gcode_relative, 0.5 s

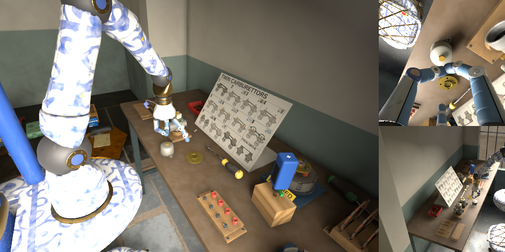R 398 177 933, 2 1 -100, 100 0 2, 61, tips 0 2 140, 9 7 142, -88 51 134. Base. Camera 118 -483 1410, 44 73 -52, 86 -50 2

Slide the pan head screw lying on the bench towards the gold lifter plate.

G91 G1 X-4.2 Y0.5 Z3.5 A-0.2 B1.8 C8.5 S68.4
M100 (index) -1.2 -1.1 -0.6
M100 (middle) -6.6 2.7 -4.7
